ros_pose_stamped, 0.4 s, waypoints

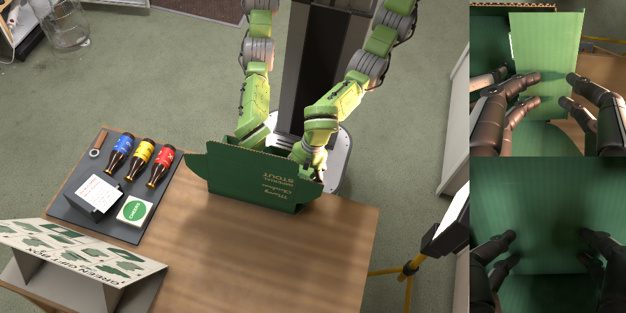R 543 -66 777, 1 1 -100, -6 100 1, 80, tips 18 -48 146, 18 48 147, -18 48 146, -18 -48 146. L 519 78 857, 5 -6 -100, -7 100 -6, 32, tips 18 31 150, 18 -17 147, -18 -18 147, -18 23 148. Base. Camera 1184 131 1910, -52 -20 -83, -35 94 -1
right_pose: {position: {x: 0.5435, y: -0.0655, z: 0.7774}, orientation: {x: -0.032, y: 0.999, z: 0.003, w: 0.004}}
right_gripper: {position: 0.0800}
right_thumb: {thumb_x: 0.0183, thumb_y: -0.0480, thumb_z: 0.1465}
right_index: {index_x: 0.0184, index_y: 0.0481, index_z: 0.1467}
right_middle: {middle_x: -0.0184, middle_y: 0.0479, middle_z: 0.1464}
right_ring: {ring_x: -0.0184, ring_y: -0.0481, ring_z: 0.1464}
left_pose: {position: {x: 0.5192, y: 0.0784, z: 0.8570}, orientation: {x: -0.033, y: 0.999, z: -0.029, w: 0.024}}
left_gripper: {position: 0.0318}
left_thumb: {thumb_x: 0.0177, thumb_y: 0.0312, thumb_z: 0.1496}
left_index: {index_x: 0.0184, index_y: -0.0166, index_z: 0.1465}
left_middle: {middle_x: -0.0184, middle_y: -0.0175, middle_z: 0.1467}
left_ring: {ring_x: -0.0184, ring_y: 0.0233, ring_z: 0.1478}
base: {forward: 0.0000, left: 0.0000, turn_left: 0.000}

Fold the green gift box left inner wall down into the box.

right_pose: {position: {x: 0.5404, y: -0.0668, z: 0.7633}, orientation: {x: -0.033, y: 0.999, z: 0.000, w: -0.001}}
right_gripper: {position: 0.0827}
right_thumb: {thumb_x: 0.0183, thumb_y: -0.0479, thumb_z: 0.1465}
right_index: {index_x: 0.0184, index_y: 0.0502, index_z: 0.1467}
right_middle: {middle_x: -0.0184, middle_y: 0.0472, middle_z: 0.1461}
right_ring: {ring_x: -0.0184, ring_y: -0.0466, ring_z: 0.1479}
left_pose: {position: {x: 0.5196, y: 0.0828, z: 0.8578}, orientation: {x: -0.032, y: 0.999, z: 0.026, w: 0.026}}
left_gripper: {position: 0.0381}
left_thumb: {thumb_x: 0.0183, thumb_y: 0.0258, thumb_z: 0.1473}
left_index: {index_x: 0.0184, index_y: -0.0288, index_z: 0.1469}
left_middle: {middle_x: -0.0184, middle_y: -0.0256, middle_z: 0.1467}
left_ring: {ring_x: -0.0184, ring_y: 0.0258, ring_z: 0.1471}
base: {forward: 0.0000, left: -0.0001, turn_left: 0.000}
